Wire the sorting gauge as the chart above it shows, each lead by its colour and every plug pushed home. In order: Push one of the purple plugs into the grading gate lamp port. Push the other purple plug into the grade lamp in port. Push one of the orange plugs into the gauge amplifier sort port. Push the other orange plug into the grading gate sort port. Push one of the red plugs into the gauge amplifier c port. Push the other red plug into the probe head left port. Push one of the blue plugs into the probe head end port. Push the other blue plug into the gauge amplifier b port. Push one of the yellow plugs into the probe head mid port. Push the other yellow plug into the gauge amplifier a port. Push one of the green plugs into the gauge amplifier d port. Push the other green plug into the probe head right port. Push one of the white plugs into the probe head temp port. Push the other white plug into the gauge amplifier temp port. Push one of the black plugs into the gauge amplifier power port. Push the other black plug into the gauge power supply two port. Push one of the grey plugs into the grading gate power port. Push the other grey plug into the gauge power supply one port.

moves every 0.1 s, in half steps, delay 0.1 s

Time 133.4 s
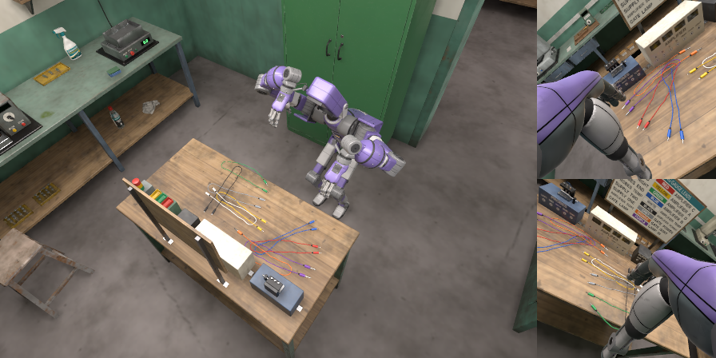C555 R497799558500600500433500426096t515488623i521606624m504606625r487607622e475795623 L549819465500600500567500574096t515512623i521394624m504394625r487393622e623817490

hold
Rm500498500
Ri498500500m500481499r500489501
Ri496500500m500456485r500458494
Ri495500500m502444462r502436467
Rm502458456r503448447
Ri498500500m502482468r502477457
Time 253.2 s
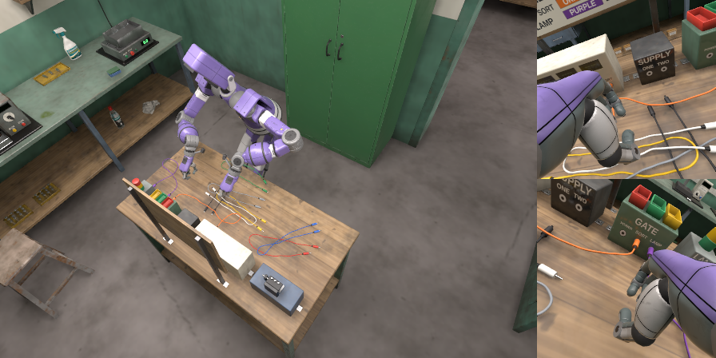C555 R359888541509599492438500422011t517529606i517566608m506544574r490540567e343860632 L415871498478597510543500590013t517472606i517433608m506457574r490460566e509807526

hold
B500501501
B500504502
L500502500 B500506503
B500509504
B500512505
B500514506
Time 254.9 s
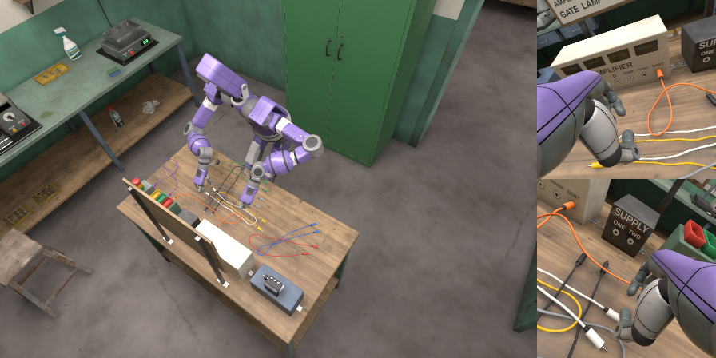C555 R384888515510599493444500417011t517529606i517566608m506544574r490540567e361860604 L444871477478597508535500594013t517472606i517433608m506457574r490460566e535807513

B500536516
B499536517
B499537518
B499539518
B500540518
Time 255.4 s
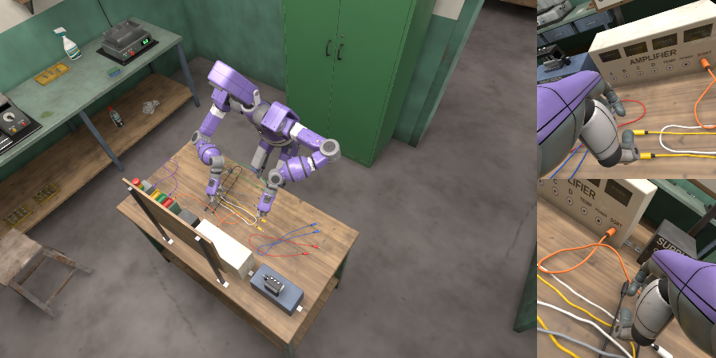C555 R404888497510599494450500414011t517529606i517566608m506544574r490540567e375860585 L466871464477597507529500596013t517472606i517433608m506457574r490460566e555807505

B500539518
B500539518
B499540519
B499541519
B499541519
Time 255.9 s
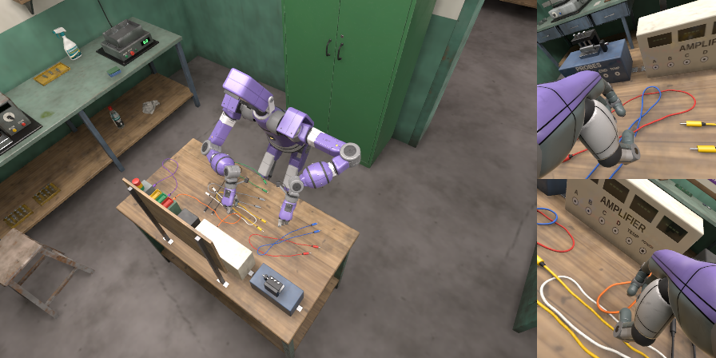C555 R428888479511599495456500410011t517529606i517566608m506544574r490540567e393860565 L491871450477597505522500598013t517472606i517433608m506457574r490460566e578807497

B500540518
B500539518
B500540518
B499540519
B499539518
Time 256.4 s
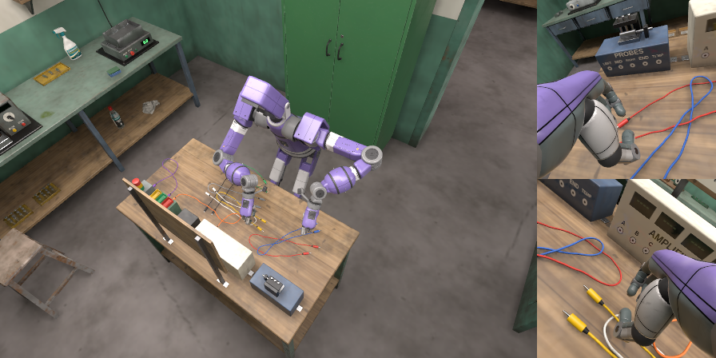C555 R453888462511599495462500408011t517529606i517566608m506544574r490540567e412860546 L518871438476597504515500599013t517472606i517433608m506457574r490460566e601807491

B499537517
B500537517
L500500500 B500534516
B500534516
B499533515
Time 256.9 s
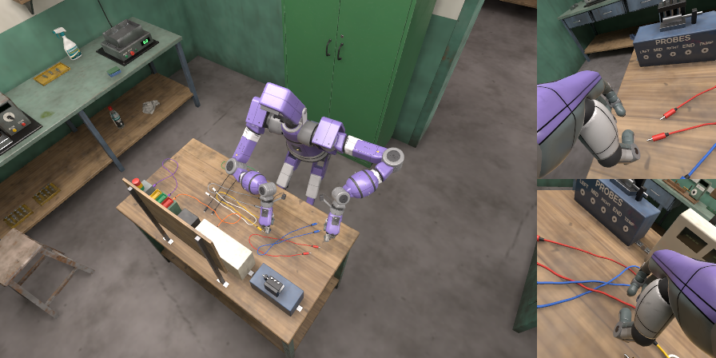C555 R477888449511599496468500405011t517529606i517566608m506544574r490540567e431860529 L544871428476597502509500600013t517472606i517433608m506457574r490460566e623807487

B499531514
B500528513
B500526513
B500525512
B500523511
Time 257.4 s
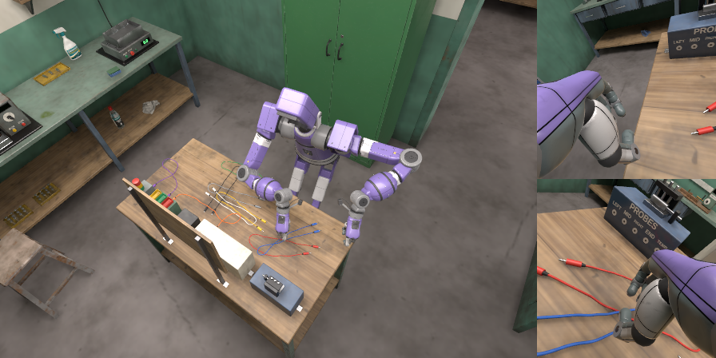C555 R497888439511599497473500404011t517529606i517566608m506544574r490540567e447860517 L565871422476597501504500600013t517472606i517433608m506457574r490460566e641807484

B500521509
B500519508
B500516507
B500513507
B500511506
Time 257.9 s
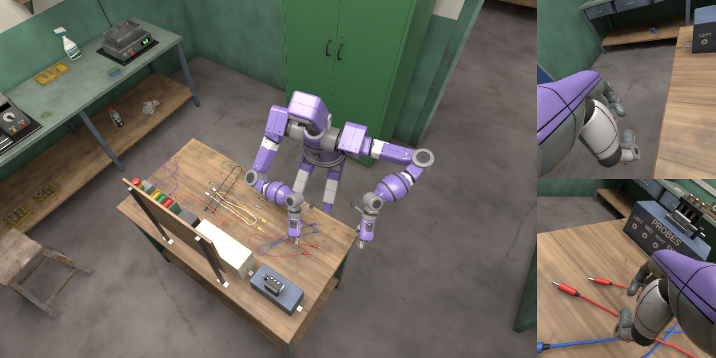C555 R510888433512599497476500403011t517529606i517566608m506544574r490540567e458860509 L579871418476597500501500600013t517472606i517433608m506457574r490460566e653807483

B500508504
B500506502
hold
hold
hold
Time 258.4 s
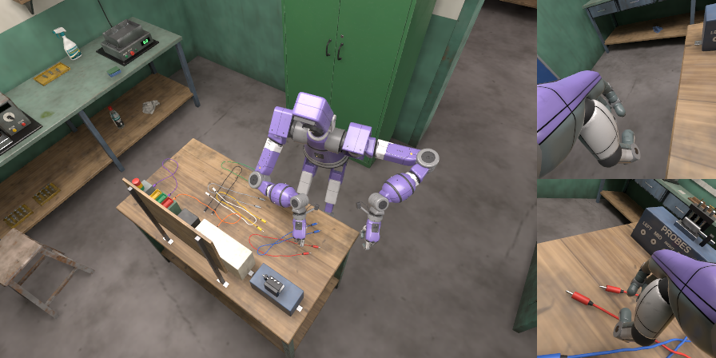C555 R516888430512599497478500403011t517529606i517566608m506544574r490540567e462860506 L585871417476597500499500600013t517472606i517433608m506457574r490460566e658807483

hold
hold
R515512496
R533526490
R548538486
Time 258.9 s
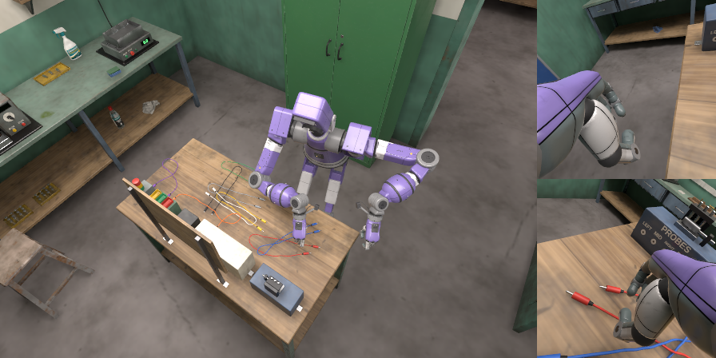C555 R517889430512599497478500403011t517529606i517566608m506544574r490540567e463861506 L585871417476597500499500600013t517472606i517433608m506457574r490460566e657807483

R554544483500498500500
R546548487
R531546491
R515536496
R504524498
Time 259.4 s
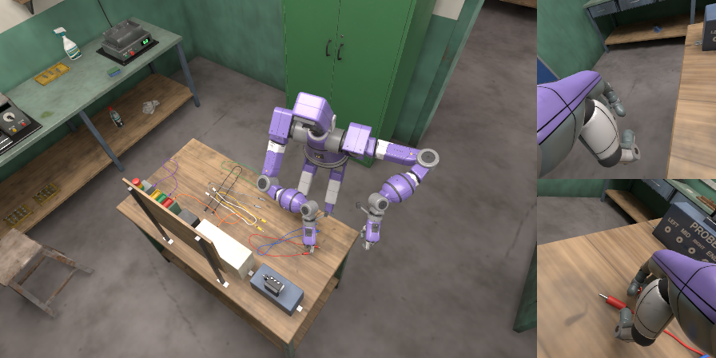C555 R529900427512599498479500402011t517529606i517566608m506544574r490540567e474864504 L585871417476597500499500600013t517472606i517433608m506457574r490460566e657807483

R500512500
hold
hold
Rt500505500i500495500
hold
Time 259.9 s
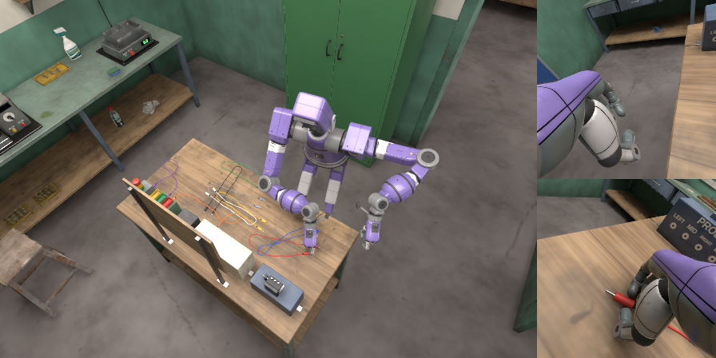C555 R529903427512599497479500402011t517529606i518566608m506544574r490540567e475865504 L585871417476597500499500600013t517472606i517433608m506457574r490460566e657807483

hold
Ri500495500
hold
Rt500501500i500495500
Rt500502500i500495500
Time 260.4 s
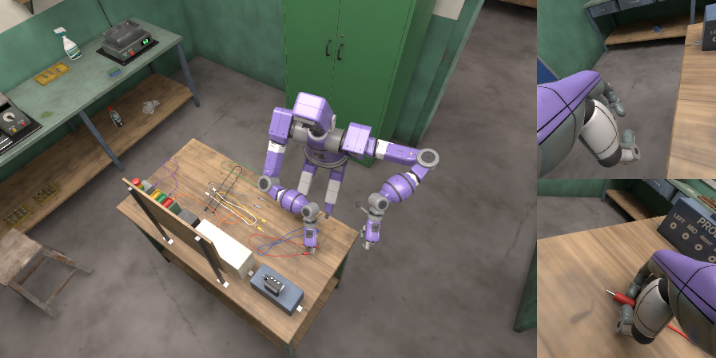C555 R529903427512599497479500402003t517534606i518559608m506544574r490540567e475866504 L585871417476597500499500600013t517472606i517433608m506457574r490460566e658807483

Rt500498500i500499500
Rt501506496i501494496m501500498r500500498
Rt502514492i503487491m501500497r500500497
Rt503519489i504483489m500500497
Rm500500497r500500497
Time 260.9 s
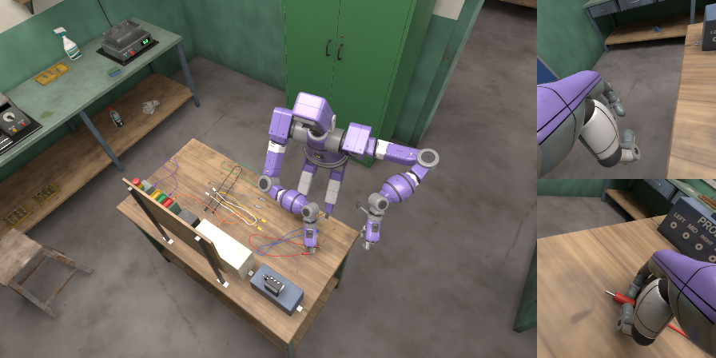C555 R529903427512599497479500402000t518536605i519556606m507544572r490540564e475866505 L585871417476597500499500600013t517472606i517433608m506457574r490460566e658807483

R500494500t503518490i504483490m500500497r500500497
R500488500m500500497r500500497
R499476498m500500497r500500497e492488491
R497462499i504483489m500500497r500500497
R494450501
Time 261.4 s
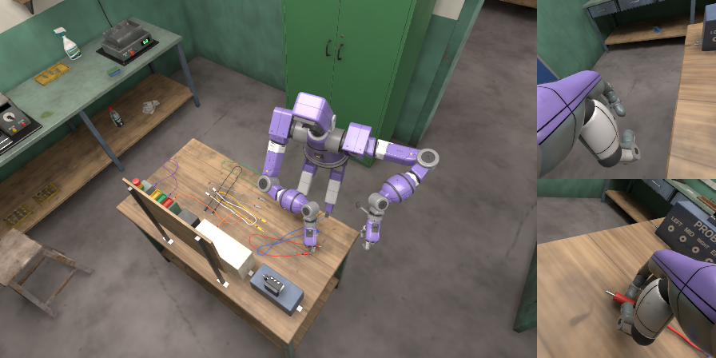C555 R529900426512599497479500402000t518536605i519556607m506544567r490540560e474865504 L585871417476597500499500600013t517472606i517433608m506457574r490460566e657807483

R493440503m500500497r500501497
R493440503
R494450501
R496466500i504483488m500501498r500501499
R498484501
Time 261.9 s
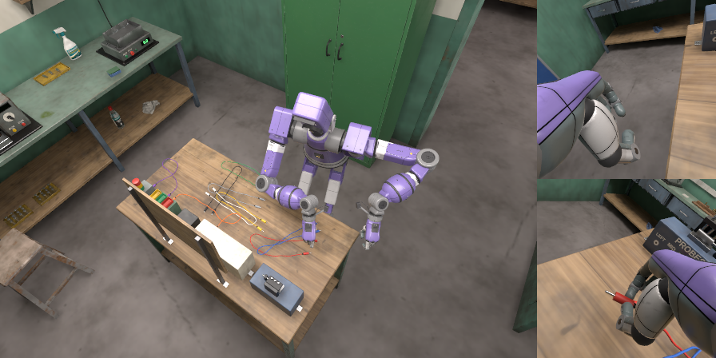C555 R527885427512599497478500402000t518536605i519556607m507544564r490541557e472860500 L585871417476597500499500600013t517472606i517433608m506457574r490460566e658807483

hold
Rr499501500
hold
B500502495
B501506481
B502513463
B503519448
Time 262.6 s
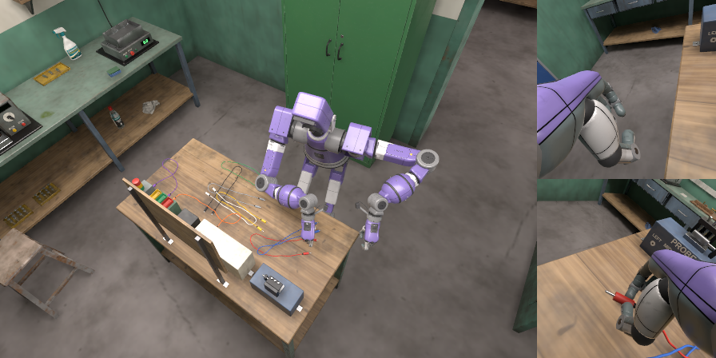C555 R525884427512599497476500403000t518536605i519556607m507545562r489543556e472860501 L583871416476597500501500600013t517472606i517433608m506457574r490460566e657807480

B503521442
B503520444
B502516456
R498500501 B502509473
hold
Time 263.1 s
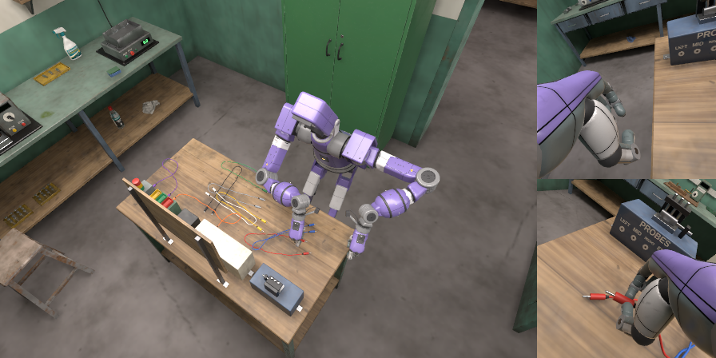C555 R511885428511599495458500409000t518536605i519556607m507545562r489543556e472860511 L565871406477597505520500598013t517472606i517433608m506457574r490460566e650807455

hold
hold
hold
hold
hold
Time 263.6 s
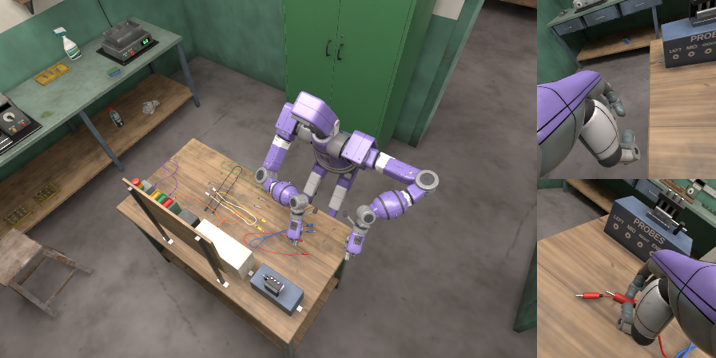C555 R509885428511599495457500410000t518536605i519556607m507545562r489543556e472860511 L563871405477597505522500598013t517472606i517433608m506457574r490460566e649807453

hold
R489500505502508499500
R477500508504518498500
R468500512506528498500
R462500514507534495500
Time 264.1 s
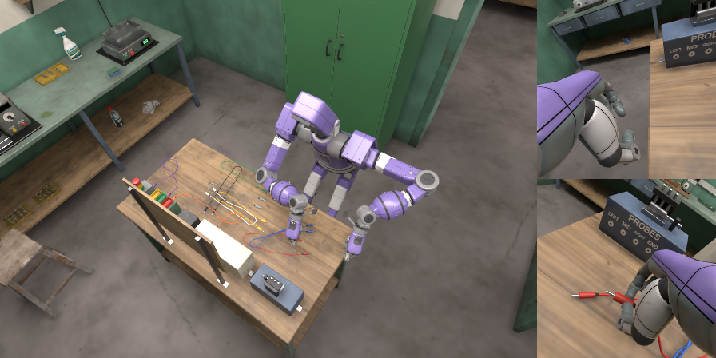C555 R508885429511599495453501412000t518536605i519556607m507545562r489543556e472860512 L563871405477597505522500598013t517472606i517433608m506457574r490460566e649807453

R461500515508536494500
R458502514508536494500
R458500514507534495500e487490501
R457500516507536495500e476480499
R459500516507536495500e475478498
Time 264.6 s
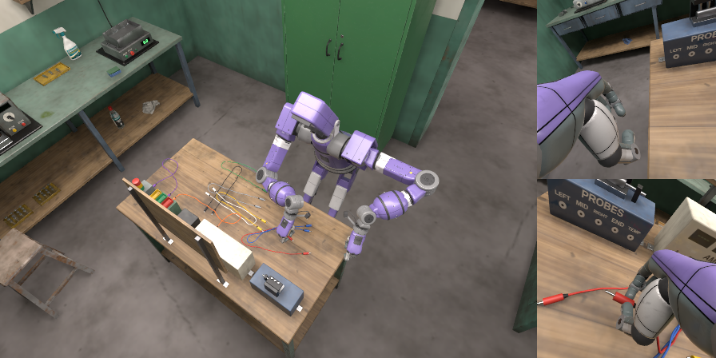C555 R497885433515599497426510433000t518536605i519556607m507545562r489543556e471860512 L563871405477597505522500598013t517472606i517433608m506457574r490460566e649807453

R460500513506536493500e478480499
R458500514506536493500e477480501
R458500514503536492500e477482503
R459500516503536492500e478482505
R457500516503536492500e478482505
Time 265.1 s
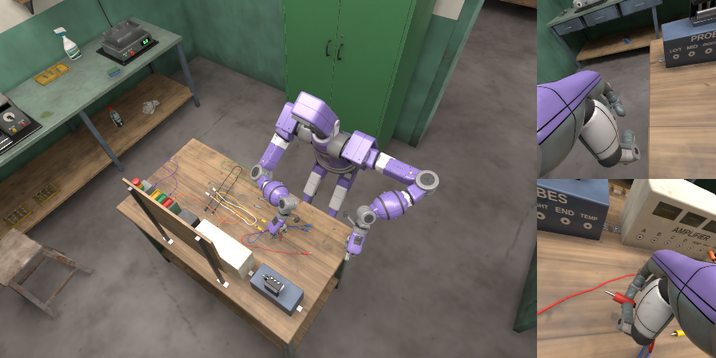C555 R486885436521598496409517462000t518536605i519556607m507545562r489543556e465855513 L563871405477597505522500598013t517472606i517433608m506457574r490460566e649807453

R459500516503536492500e485490506
R458500514503536492500e491498508
R458500514503536492500e492500508
R461500515501534491500e489496509
R459500516501536491500e481488512
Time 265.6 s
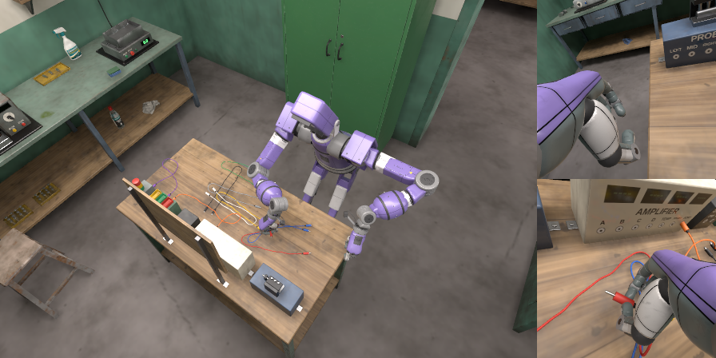C555 R475885440526596490403525494000t518536605i519556607m507545562r489543556e461853514 L563871405477597505522500598013t517472606i517433608m506457574r490460566e649807453

R458500514499536492500e477484512
R458500514499536492500e477484512
R461500515499534492500e477484512
R461498515499534492500e478482514
R459500516499534492500e478482514
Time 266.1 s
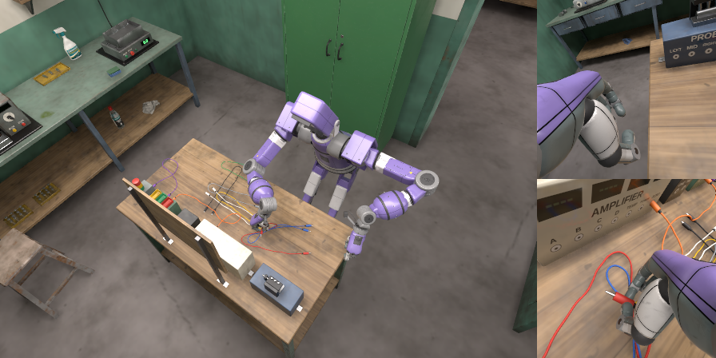C555 R464884444529594480409533526000t518536605i519556607m507545562r489543556e455849518 L563871405477597505522500598013t517472606i517433608m506457574r490460566e649807453

R458500514497536493500t502517491e478482516
R457504512497536493500e478482516
R455512502497532493500e483484512
R454522494495528493500e493492503
R465528485497518497500
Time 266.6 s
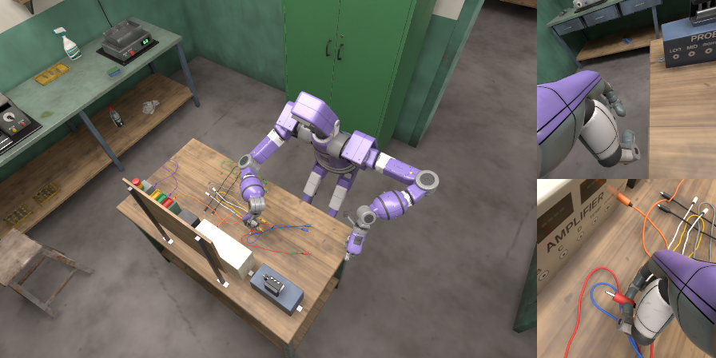C555 R452886446527591469425540552000t518536605i519556607m507545562r489543556e450844521 L563871405477597505522500598013t517472606i517433608m506457574r490460566e649807453

R477528482
R490518487
hold
hold
R500500500
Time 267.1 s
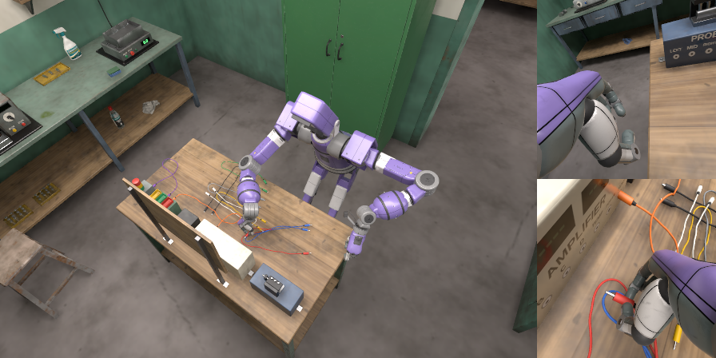C555 R446891443526590465430542557000t518536605i519556607m507545562r489543556e451844520 L563871405477597505522500598013t517472606i517433608m506457574r490460566e649807453

hold
hold
hold
hold
hold
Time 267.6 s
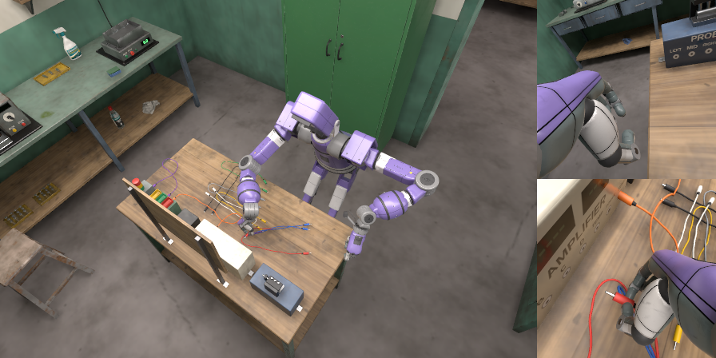C555 R446891443526590465429542557000t518536605i519556607m507545562r489543556e451844520 L563871405477597505522500598013t517472606i517433608m506457574r490460566e649807453

R492504491
R484508478
R476512469
R472514466
R472510466t503519489i504481488
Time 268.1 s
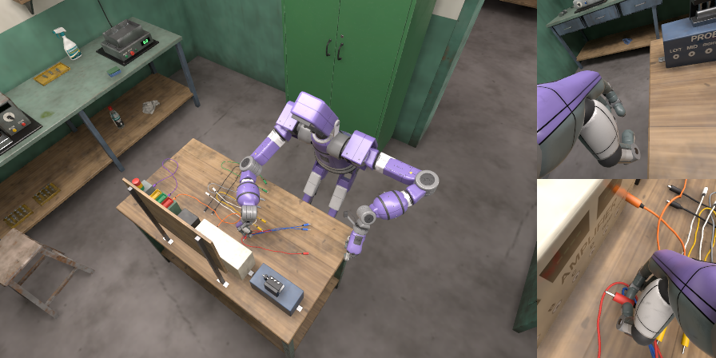C555 R444892439526590465429542557000t518536605i519556607m507545562r489543556e453843516 L563871405477597505522500598013t517472606i517433608m506457574r490460566e649807453

R477506471
R482502477
R486502482
R491500489
R494500492
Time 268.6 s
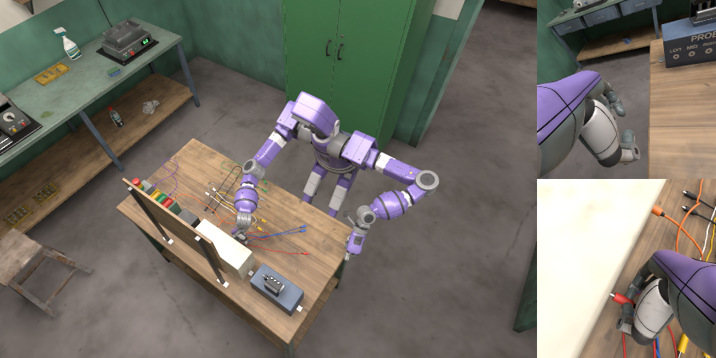C555 R438894432526590465430542557000t518536605i519556608m507545562r489543556e457839508 L563871405477597505522500598013t517472606i517433608m506457574r490460566e649807453

hold
hold
hold
R495500493
R491498489
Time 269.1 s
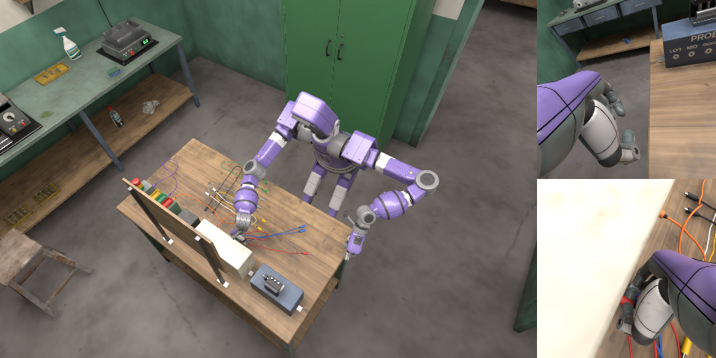C555 R437894431526590465429542557000t517536605i519556608m507545562r489543556e458839507 L563871405477597505522500598013t517472606i517433608m506457574r490460566e649807453

R493498488
R495498489
R493498490498500501500
R493498488
R492498486
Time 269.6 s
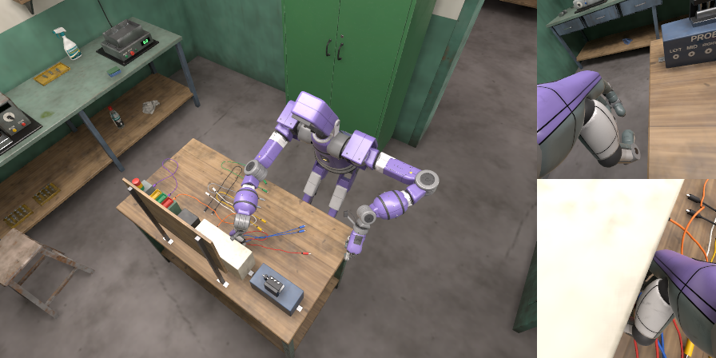C555 R436894430526590465430542557000t516537605i519556608m507545562r489543556e460837505 L563871405477597505522500598013t517472606i517433608m506457574r490460566e649807453

R494498485
R494498487
hold
hold
R498500494t503514492i503485491 L493502499500510500500
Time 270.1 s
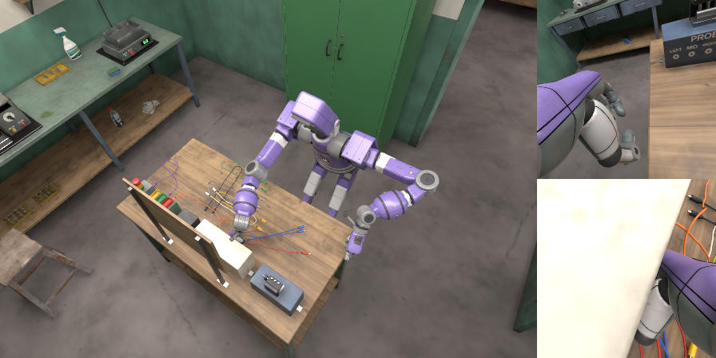C555 R435894428525590465430542557000t516537605i519556608m507545562r489543556e461836503 L563871405477597505522500598013t517472606i517433608m506457574r490460566e649807453

R498500496t501505498i501494498 L485506500500520500500t500497499i500502499m500500499
R499500498500500500500t500499500i500500501 L479508502499530498500t500499500i500501500m500499500
Rt500499500i500501500 L476508504499536498500t500498499i500502499
R502502499t500498500i500501499 L473506503499538498500t500496499i500504499m500500497r500500497
R500500500t500498500i500502499 L471506504500538500500t500501501i500500501m500500501r500500501
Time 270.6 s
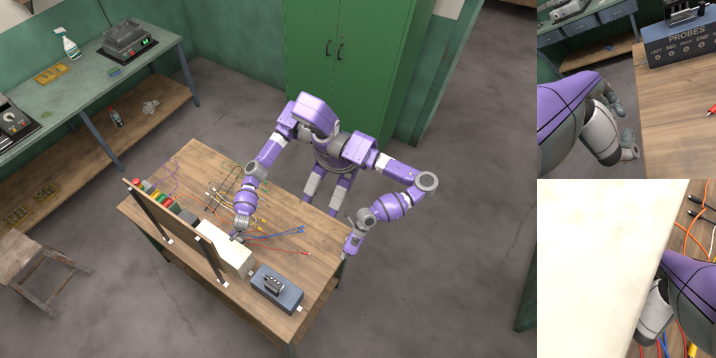C555 R435894428525590465430542557001t515535606i518557609m507545562r489543556e460836504 L560872406479597509537500593011t517471606i517434607m506456574r490460566e648808451

R499490507t500494501i499506499m500500502r500499501 L474508505500538500500t500502501i500499501m500500501r500500501
R501476517t501492501i499508499m500499506r500499505 L475508507499538498500
R508464534t502495501i499506500m500499508 L475506507497540499500
R518458551t502499500i500502500m500499507r501499505e453508557 L472506506498540501500
R527456569500496500500m500500506r501499505 L474508505500538500500
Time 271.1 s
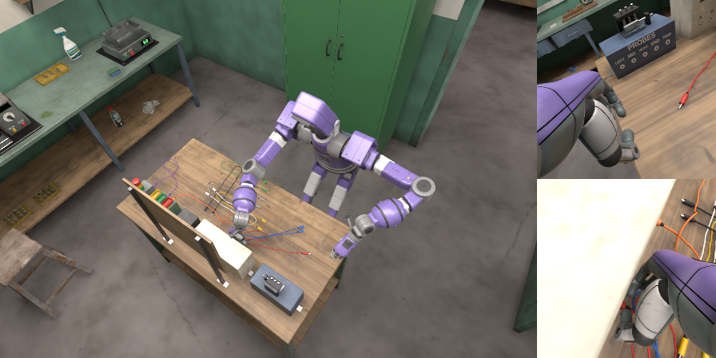C555 R436889432525590465430542557012t516527606i517566608m507544568r489542560e456837508 L552874408485598515570500571011t517472606i518434608m506456574r490460566e644811447

R531458582503492501500 L474508505499538498500
R518466588504482505500r500499503e453500579 L475506507497538499500
R503474588504472509500e445474585 L475506507497540499500
R490482583505466511500e448462586 L472508506497540499500
R482490575505466511500e462470579 L472508506498538501500
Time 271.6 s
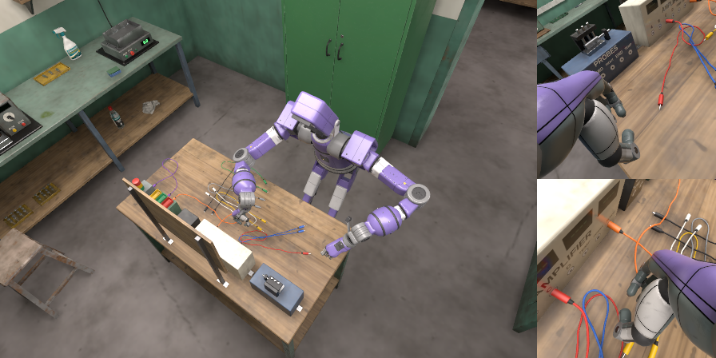C555 R440879453524592468421537548011t517528606i518566608m507544574r490540565e442837530 L546876409492598519591500542012t517472606i518434608m506456574r490460566e638816441

R479488572504464514500m500500501 L474508505498538501500
R481490571504464514500 L475508507499538498500
R481490571501464513500 L475508507499540498500
R482490569501466513500 L474506505498538501500
R481490571499466513500 L473508507498538501500
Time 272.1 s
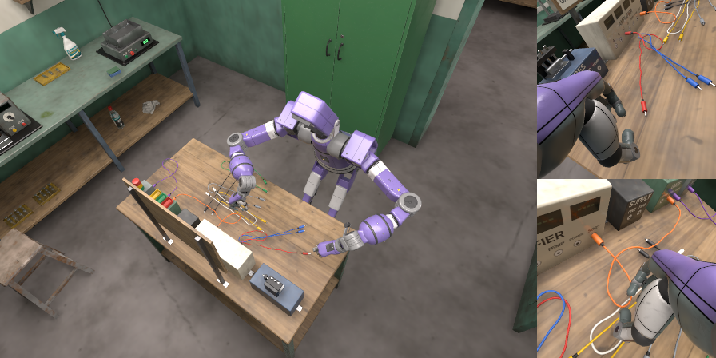C555 R435877473521595478406526521011t517528606i518566608m507544574r490540566e435832552 L539878411499598519600500507012t517472606i518434608m506456574r490460566e628822435

R481490571497466512500 L473508507498538501500e453514477
R479490568497466512500 L475506507497538499500
R480490570497464512500 L475506507497540499500
R482490569494464511500 L473508507498538501500
R482492569494466511500 L475508507498538501500
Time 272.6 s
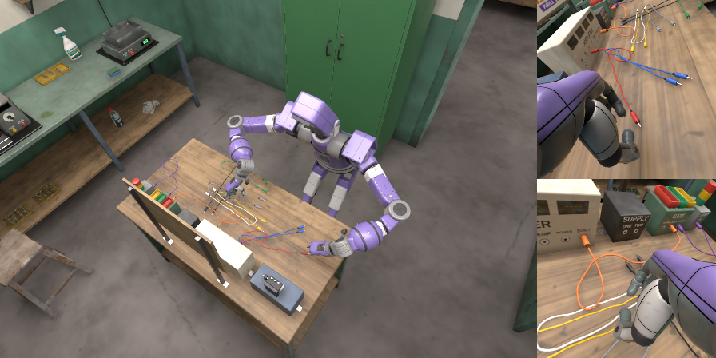C555 R430874492515597482402513489011t517528606i518566608m507544574r490540566e435824578 L532880413505598517596500471012t517472606i518434608m506456574r490460566e616827429

R480490570494466511500 L475508507498538501500
R481490567491466510500 L475508507500538500500
R485492556492472508500 L473508507500538500500
R488492544493478505500 L473508507498538501500
R492496523497488503500 L475508507497538499500
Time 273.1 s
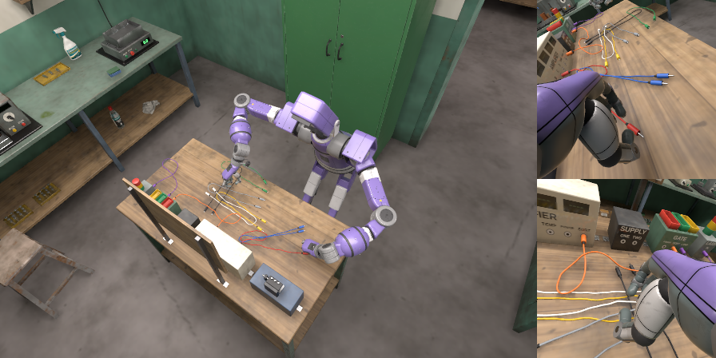C555 R425872509511597480409502459011t517528606i518566608m507544574r490540566e446809604 L525882414509599514580501439012t517472606i518434608m506456574r490460566e601831426

R497498508498496501500 L475506507498540501500
R500500500 L475506507498538501500e441496495
L475508507498536501500
R500500500500500500500 L473508507498538501500
L475508508498538501500
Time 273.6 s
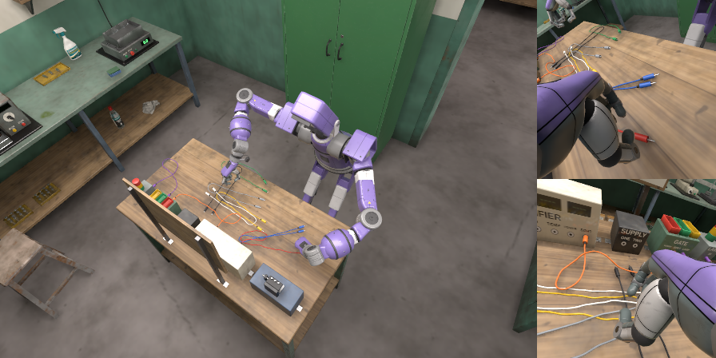C555 R424871512511597478411500454011t517528606i518566608m507544574r490540566e449806607 L518884416512599508553500415012t517472606i518434608m506456574r490460566e585832424

L475506507498540501500
L475506507498538501500
L475508508498538501500
L475508508500538500500
L475508507501538502500
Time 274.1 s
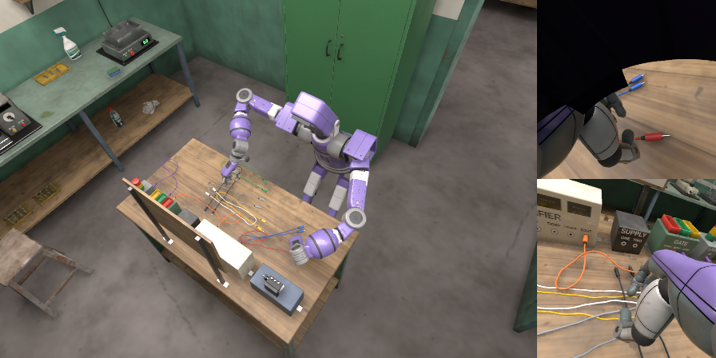C555 R424871512511597478411500454011t517528606i518566608m507544574r490540566e448806607 L512886418513599503520500402012t517472606i518434608m506456574r490460566e569832426

L475506507499536503500
L479506507498532501500
L485504504500524500500
L492502501500514500500
hold
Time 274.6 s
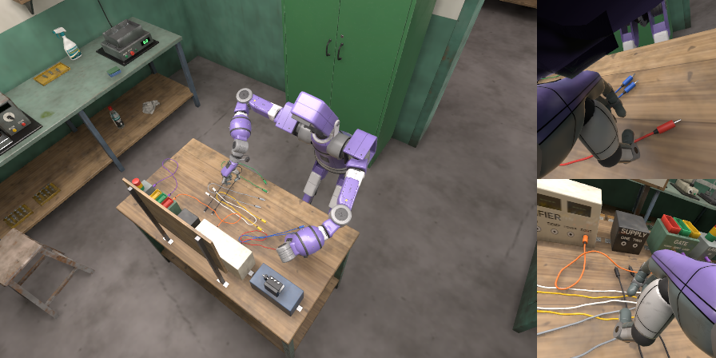C555 R424871512511597478411500454011t517528606i518566608m507544574r490540566e448806607 L506888419512599499489501401012t517472606i518434608m506456574r490460566e555831431

hold
L513514499
L527528497
L539542494e539514490
R500500500 L544546492498498501500
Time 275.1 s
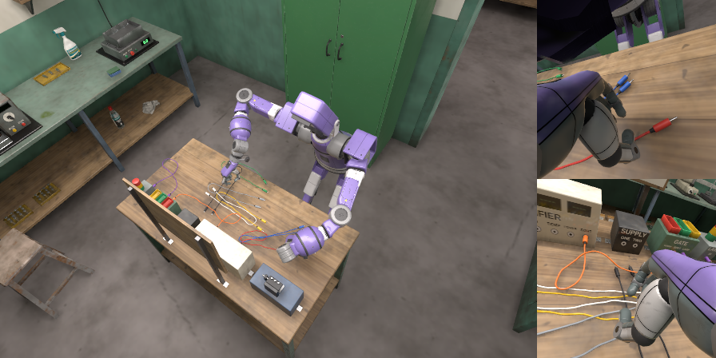C555 R424871512511597478411500454011t517528606i518566608m507544574r490540566e448806607 L508891419512599499487500401012t517472606i518434608m506456574r490460566e557832430

L536548493
L521544498
L508532499
L502520499
L500510500
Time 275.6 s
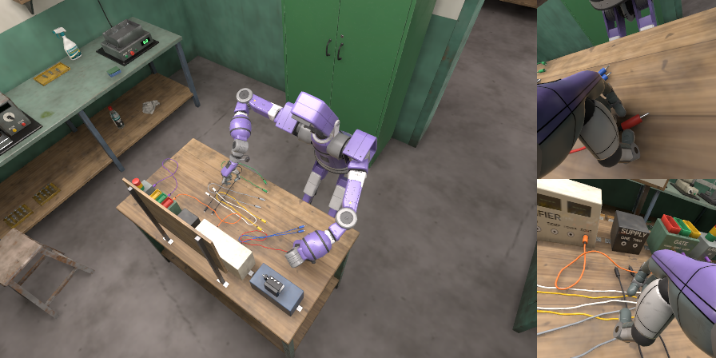C555 R424871512511597478411500454011t517528606i518566608m507544574r490540566e449806607 L516902418512599498488500401012t517472606i518434608m506456574r490460566e563837430

hold
hold
Lt500495500i500504500
hold
Li500504500
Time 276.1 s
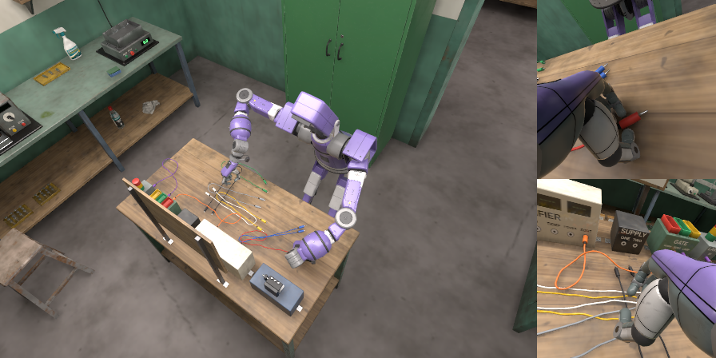C555 R424871512511597478411500454011t517528606i518566608m507544574r490540566e449806607 L516903418512599498488500401009t517470606i518436607m506456574r490460566e563837430

Li500504500
Li500504500
Lt500499501i500504501
Lt500498501i500504501
Lt500497500i500502500
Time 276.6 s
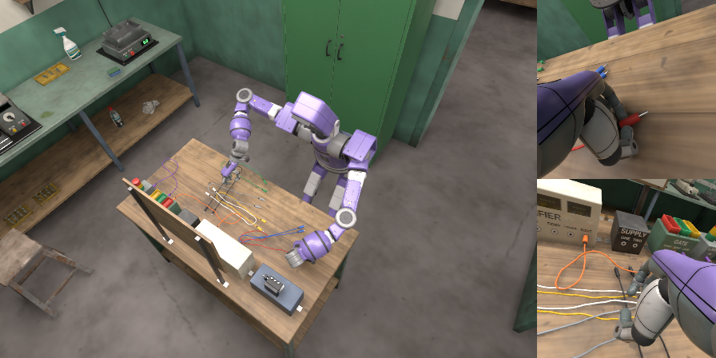C555 R424871512511597478411500454011t517528606i518566608m507544574r490540566e449806607 L516903418512599498488500401003t518467606i518441608m506456574r490460566e563837430

Lt501497498i501503498r500500499
Lt501490494i502510494m500500497r500500497
Lt502483490i503516489
Lt502482489i503517489m500500497r500500497
L500496500t503482490i504518489m500500497r500500497
